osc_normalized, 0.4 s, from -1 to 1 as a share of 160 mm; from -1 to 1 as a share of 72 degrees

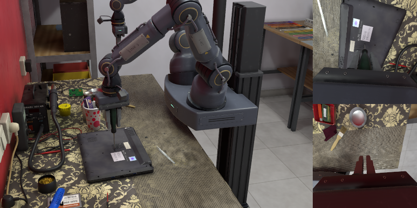R 341 -378 233, 0 0 -100, 0 -100 0, 8. L 455 252 131, 0 0 -100, 98 20 0, 26. Base. Camera 588 1452 747, -22 -89 -41, -97 23 1

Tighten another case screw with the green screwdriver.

[0.000, 0.000, 0.000, 0.000, 0.000, 0.000, 0.84, 0.001, 0.007, -0.027, -0.003, -0.001, 0.336, 1.00, 0.000, 0.000, 0.000]
